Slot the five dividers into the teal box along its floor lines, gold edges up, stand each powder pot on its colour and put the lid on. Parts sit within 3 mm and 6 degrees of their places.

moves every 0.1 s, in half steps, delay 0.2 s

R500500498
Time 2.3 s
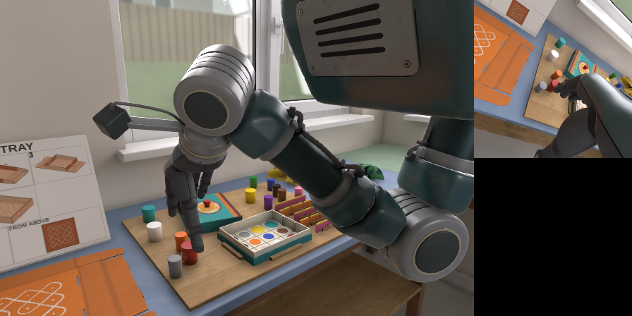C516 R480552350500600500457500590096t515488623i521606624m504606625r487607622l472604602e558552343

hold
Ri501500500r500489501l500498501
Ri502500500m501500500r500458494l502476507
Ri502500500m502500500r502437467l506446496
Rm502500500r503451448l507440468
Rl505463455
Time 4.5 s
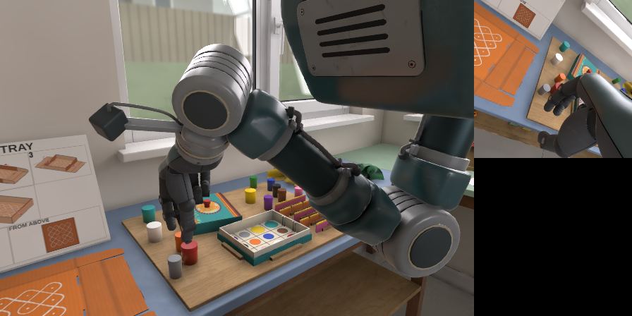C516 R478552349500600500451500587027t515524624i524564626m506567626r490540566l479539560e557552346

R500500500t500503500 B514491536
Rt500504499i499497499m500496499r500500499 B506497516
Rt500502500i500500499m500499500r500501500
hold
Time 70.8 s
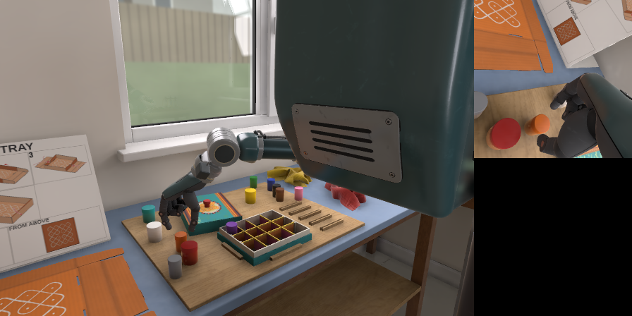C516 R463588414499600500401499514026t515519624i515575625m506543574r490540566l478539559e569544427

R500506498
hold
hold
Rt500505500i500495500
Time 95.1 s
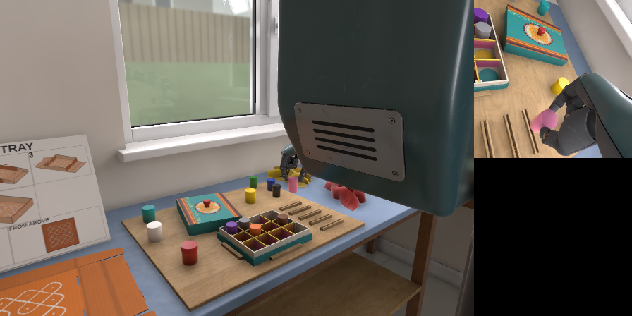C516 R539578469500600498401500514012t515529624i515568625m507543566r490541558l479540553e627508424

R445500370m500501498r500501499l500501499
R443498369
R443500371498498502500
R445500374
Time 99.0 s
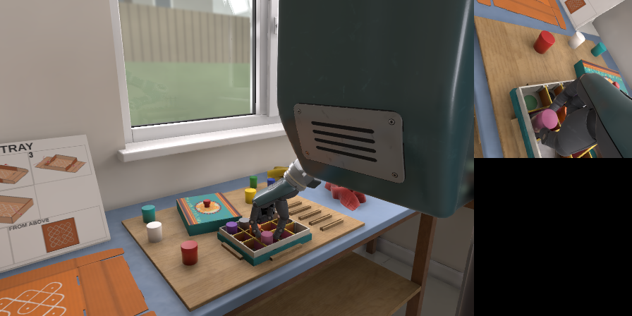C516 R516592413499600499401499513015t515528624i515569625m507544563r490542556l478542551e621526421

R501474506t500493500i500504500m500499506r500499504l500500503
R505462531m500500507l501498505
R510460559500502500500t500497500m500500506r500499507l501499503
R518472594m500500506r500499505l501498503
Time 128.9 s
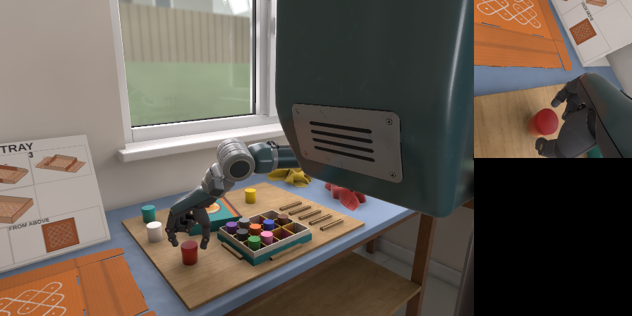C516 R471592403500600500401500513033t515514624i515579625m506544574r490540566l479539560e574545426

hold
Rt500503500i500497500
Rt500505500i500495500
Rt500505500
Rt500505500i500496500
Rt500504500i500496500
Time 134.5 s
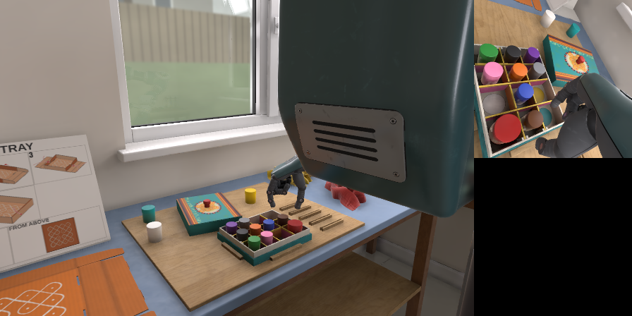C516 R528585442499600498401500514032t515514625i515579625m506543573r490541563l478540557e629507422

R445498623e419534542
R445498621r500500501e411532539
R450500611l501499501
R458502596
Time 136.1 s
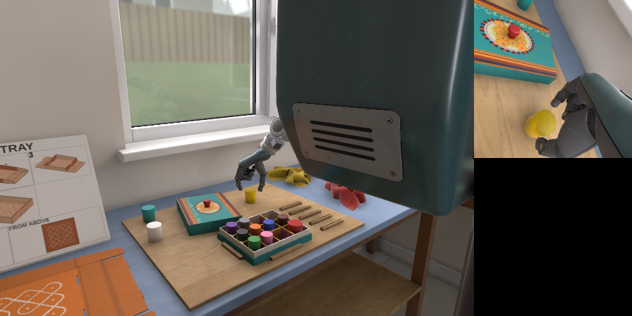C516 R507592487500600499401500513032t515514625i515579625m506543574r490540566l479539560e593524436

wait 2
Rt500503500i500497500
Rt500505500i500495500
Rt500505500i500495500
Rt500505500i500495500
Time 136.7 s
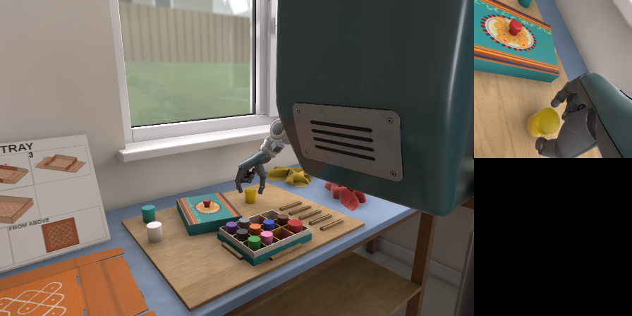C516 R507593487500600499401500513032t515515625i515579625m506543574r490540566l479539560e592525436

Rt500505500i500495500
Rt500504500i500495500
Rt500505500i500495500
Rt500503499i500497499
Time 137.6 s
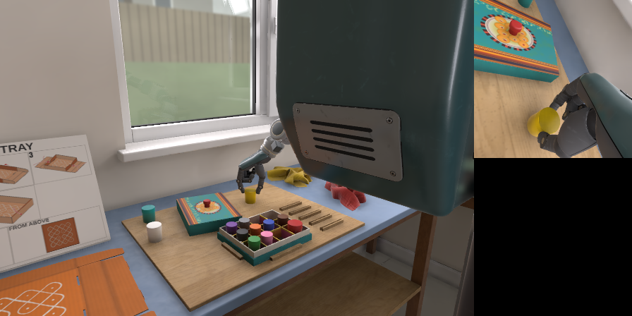C516 R507593487500600499401500513020t515523624i515571625m506543572r490540564l479539558e592525436

R501450468m500500497r500500497l500500498
R504438440i501492499m500500497r500500497l500500498e553466498
R506450406e563466491
R507474378m500500497r500501497l500501498e564476483
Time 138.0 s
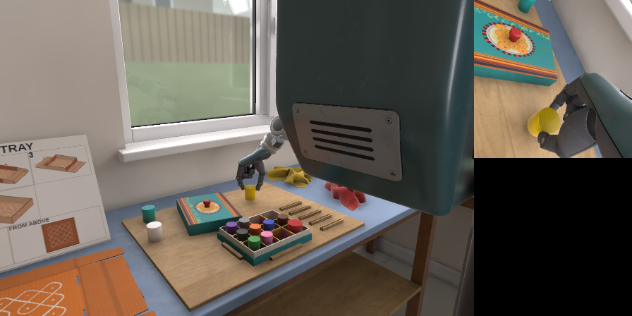C516 R507588484500600499401500513020t515522624i515570625m506543568r490540561l479539555e596522436

R507494362e559484478
R507498362
R505500372m500501498r499501499l500501499
R506500388
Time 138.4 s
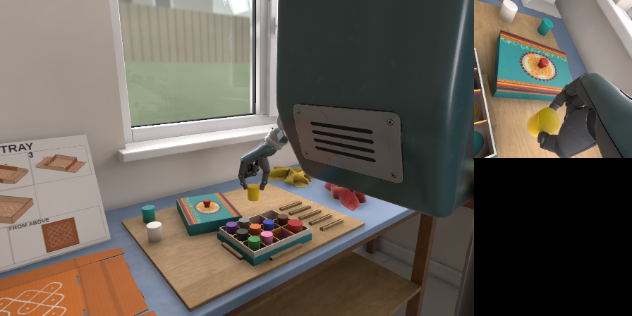C516 R509581462500600500401500513020t515523624i515570625m506543565r491541557l479540552e609516433

R502498426
R500498460m500501499r500502499l500501499
hold
R501500494
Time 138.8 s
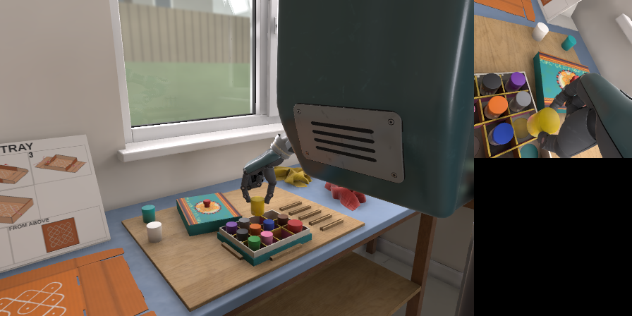C516 R511581439500600500401500513020t515523624i516570625m506544563r490542557l478541551e615516430

hold
hold
R500502498
R500508500500500502500
R500522500
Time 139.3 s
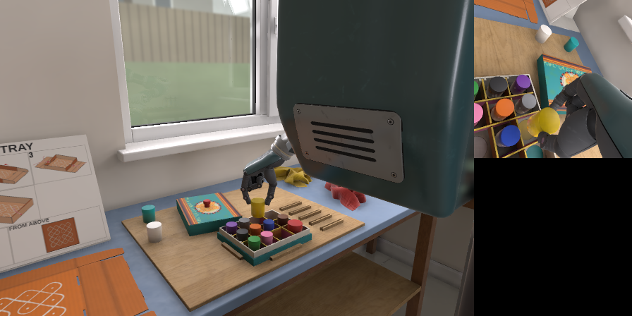C516 R511581438500600499401500513021t515523624i516570625m506545562r490543556l478542551e616516430

R498534498
R498540496502500500500
R498540496
R500530498
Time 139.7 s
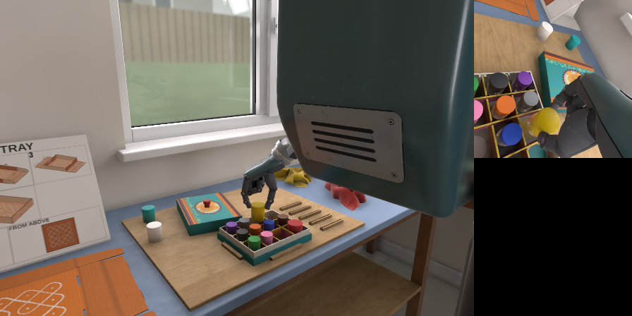C516 R511586438499600499401499513021t515523624i516570625m506545562r490543556l478542551e615518429

R500518498
hold
hold
hold
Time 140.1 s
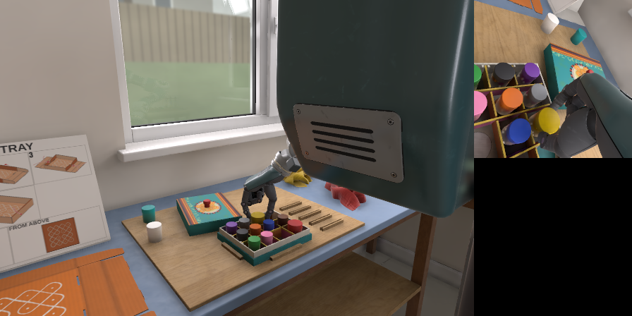C516 R511592438499600500401499513021t515523624i516570625m506545562r490543556l478542551e614521429

R500500498t500504499i500496499
Rt499500500i500499500
Rt500499500i500501500
Rt500498500i500502500
Rt500498500i500502500
R498498496t500497500i500503500
R498486496t500494500i500506500m500499504r500498504l500498503
R498474496m500498507r500499503
R492466497i500504500m500498507r500498507l501498506
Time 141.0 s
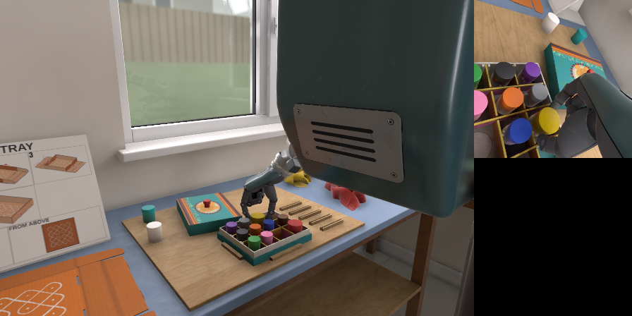C516 R511592438499600500401499513026t515519624i515574626m506545563r490543556l478542551e614521429

R478468496m500500506r500500504l501500504
R445480488m500500505r500500504l501500502
R411494483r500500502l500500502
R382500479m500500502r500500502e397546525
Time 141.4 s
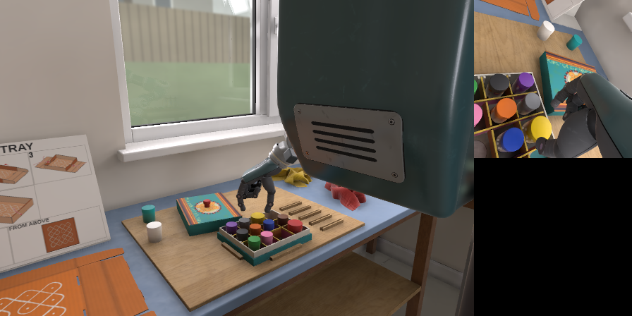C516 R508586438499600500401499513032t515514624i515579625m506543571r490541563l479540557e614519429

R370500478498500498500l500500502
R364498478r500499501
R364498476r500499501
R364496476r500499501l500499501
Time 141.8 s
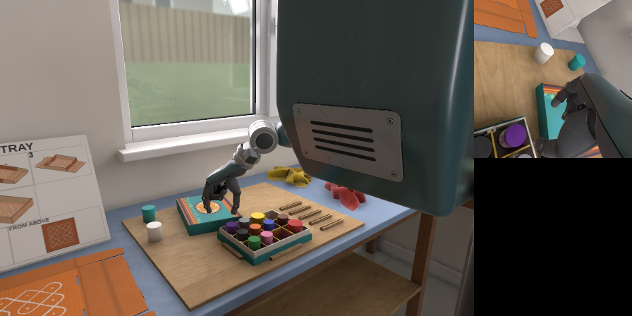C516 R483586433500600499401500513032t515514624i515579626m506543574r490541565l478540559e593528434

R368498476
R382498479
R401498482l501500500e403498484
R437498487
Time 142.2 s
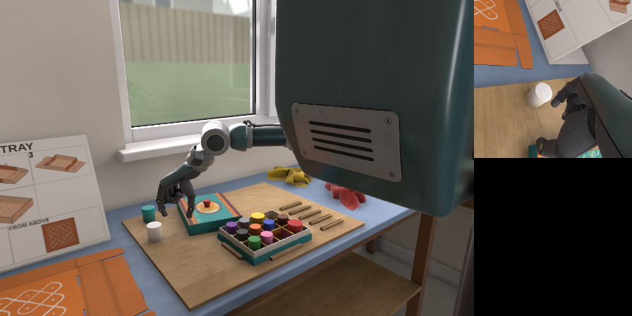C516 R455586428501600499401501513032t515514624i515579626m506543574r490540566l478539560e565534433

R471498493
R492500497
hold
hold
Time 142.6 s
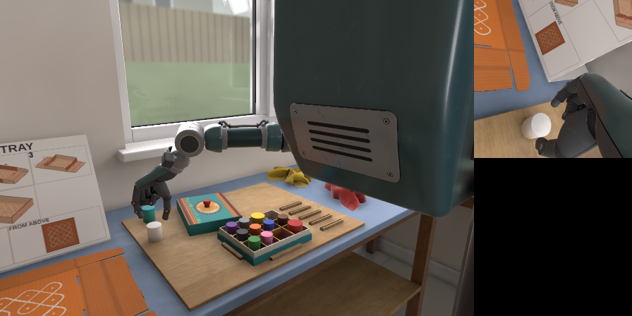C516 R444586426500600499401500513032t515514624i515579626m506543574r490540566l479539560e551534430

hold
R500506500
R502514502500502500500
R502526500
R500534498
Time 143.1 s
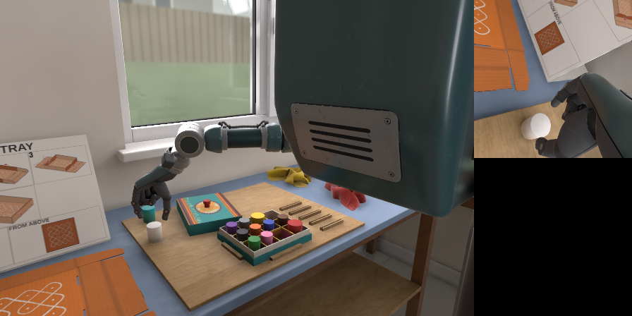C516 R443586426500600500401500513032t515514624i515579626m506543574r490540566l479539560e551534430

R498528498
R500516498
R500506498
R500502498
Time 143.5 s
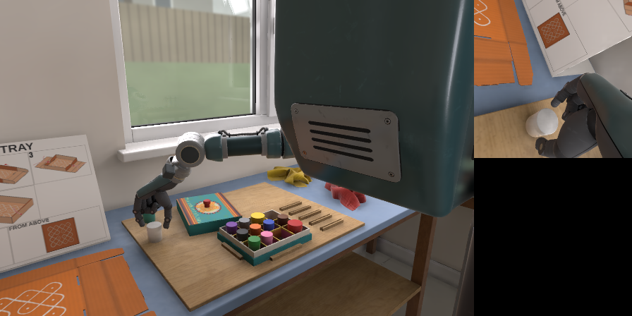C516 R443592427500600499401500514032t515514624i515579626m506543574r490540566l479539560e550537428

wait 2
Rt500505500i500495500
hold
Rt500505500i500495500
Rt500504500i500495500
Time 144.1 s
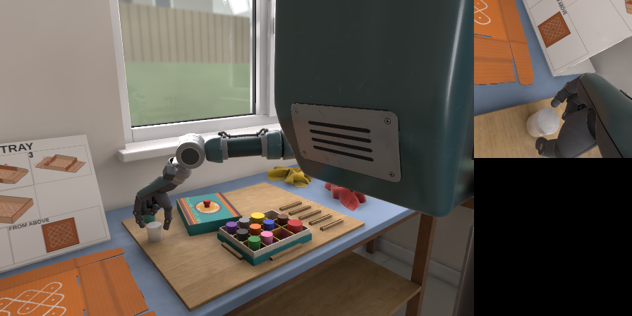C516 R443593427500600499401500514031t515515624i515578626m506543574r490540566l479539560e551537428

Rt500504500i500495500
Rt500504500i500495500
Rt500504500i500494500
Rt500503499i500496499
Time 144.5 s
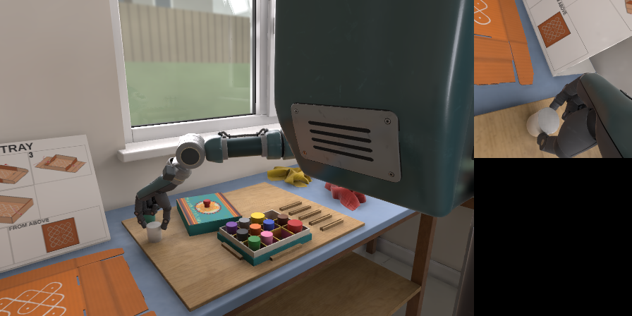C516 R443593427500600499401500514022t515521625i515571626m506543574r490540566l479539560e550537428

Rt501507498i501492498m500500497r500500497l500500498
hold
R500494496t501509498i501492498m500500497r500500497l501500497
R500482496t500509499m500500497r500500497
R514458497m500500497r500500497l501501497
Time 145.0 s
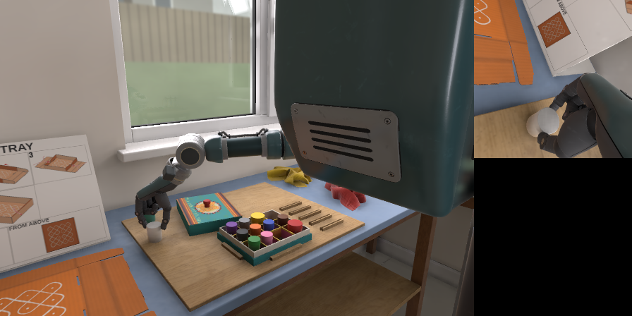C516 R443593427500600499401500514020t515522624i515569625m506543572r490540564l479539558e550537428

R537434494t500509499i501491499m500500497r500500497
R569430491i501491498m500500497r500500497l500500498
R604448487m500500497r500501497l500500498e598478528
R626472485m500500497l500500498e620482521
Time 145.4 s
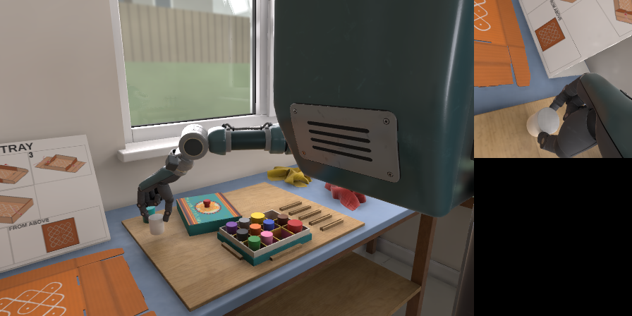C516 R447585426500600499401500514020t515522624i515570625m506544568r490540560l479540555e554535430

R636490484e630482510
R637498482500498498500m500501498r499501499l500501499
R639500482
R639502482
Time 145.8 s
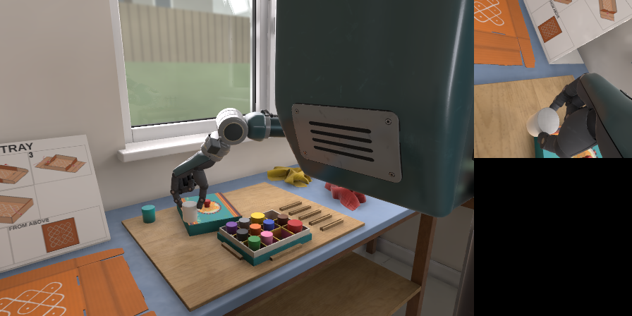C516 R471578425499600500401499514020t515522624i515569625m506544564r491541558l479540552e578531435

R639502482t501510498m500501499r500501499l500501499
R634502484
R628504483
R604510487
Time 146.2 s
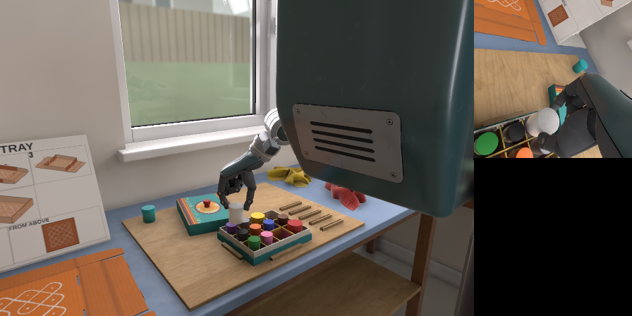C516 R497578423500600500401500514020t515522624i515569625m506545563r490541557l479541552e607523431

R572518489
R537518494500500498500
hold
R502502498
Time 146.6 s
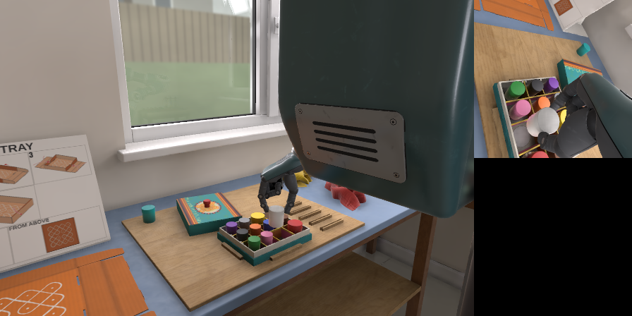C516 R523580420500600499401500514020t515522624i515569625m506545563r490542556l478542551e627511424

hold
hold
hold
R498502498500500502500
R498508498
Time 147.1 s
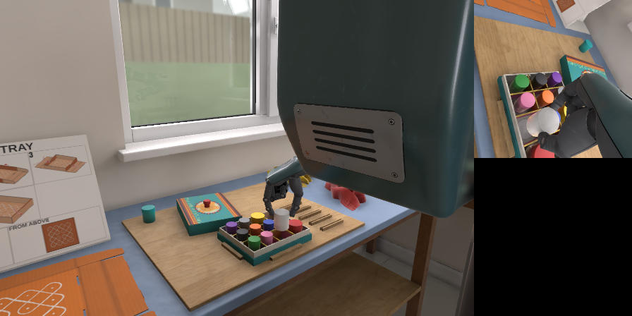C516 R525581420500600500401500514020t515522624i515569625m506545563r490542556l478542551e628510423

R498522498500500502500
R498534496
R500540496
R500540496
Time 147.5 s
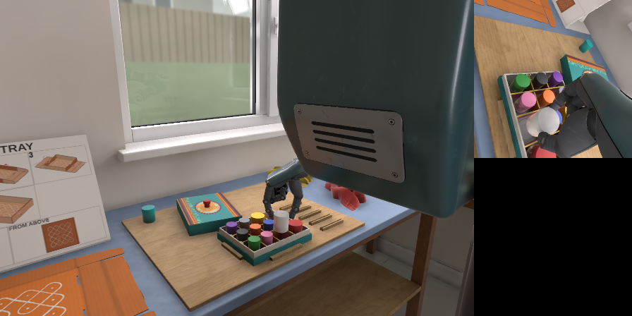C516 R524583420499600499401499514020t515522624i515569625m506545563r490542556l478542551e628511423

R500530498
R500518498
hold
hold
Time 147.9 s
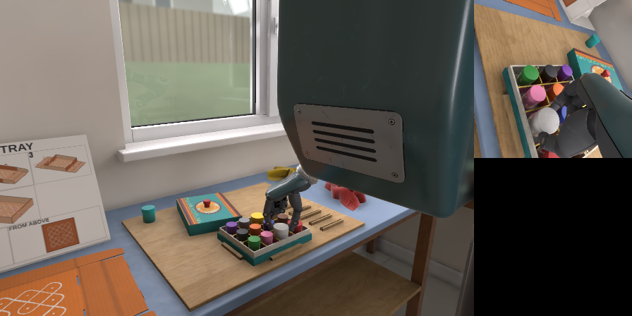C516 R524591420499600499401499514020t515522624i515569625m506545563r490542556l478542551e626514422

hold
R498500498t500505499i500495499
Rt499500500i500499500
Rt500499500i500501500
